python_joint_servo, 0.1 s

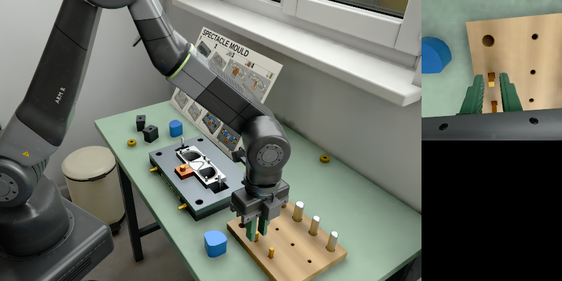R joints 52 42 90 0 48 -118, 309 -424 39, 0 0 -100, 91 -41 0, 21. Torso joints 355. Camera -166 -630 611, 69 47 -56, 56 -83 0
arm.servo_j([0.905, 0.734, 1.567, -0.005, 0.839, -2.051])
arm.gripper.move(0.021)
torso.move(0.355)

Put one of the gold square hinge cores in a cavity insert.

arm.servo_j([0.906, 0.734, 1.565, -0.003, 0.841, -2.053])
arm.gripper.move(0.000)
